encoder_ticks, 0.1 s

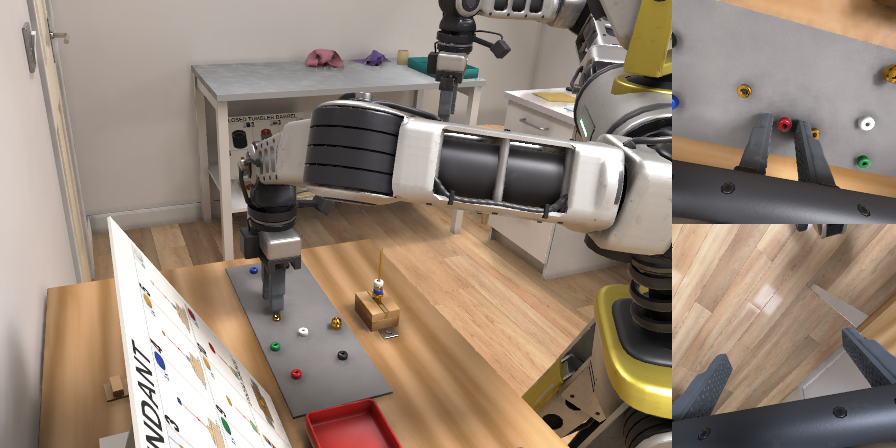R joints 1 107 14 124 113 -93 37, 309 -348 207, 0 0 -100, 0 100 0, 110. L joints 98 18 -117 80 102 -68 95, 498 82 23, 0 1 -100, -61 79 1, 23. Torso joints 409. Base. Camera 230 778 506, 22 -87 -44, -96 -26 4
2064,3263,2208,3463,3329,993,2467,110,3167,2251,718,2957,3213,1272,3134,23,409,0,0,2048

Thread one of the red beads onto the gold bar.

2064,3263,2208,3463,3328,992,2467,110,3160,2251,716,2958,3207,1278,3137,23,409,0,0,2048
